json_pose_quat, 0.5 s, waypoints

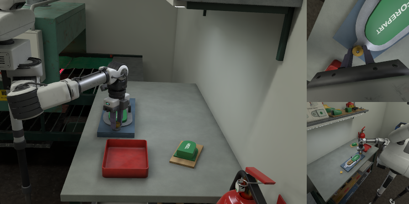R 614 -85 49, -1 0 -100, 56 83 -1, 31. Base. Camera 685 -1203 607, 6 92 -38, 100 -4 5
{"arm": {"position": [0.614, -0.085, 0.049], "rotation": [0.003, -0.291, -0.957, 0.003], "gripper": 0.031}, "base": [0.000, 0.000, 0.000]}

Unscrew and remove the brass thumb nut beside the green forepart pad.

{"arm": {"rotation": [0.006, 0.272, -0.962, -0.002], "gripper": 0.015}, "base": [0.000, 0.000, -0.001]}
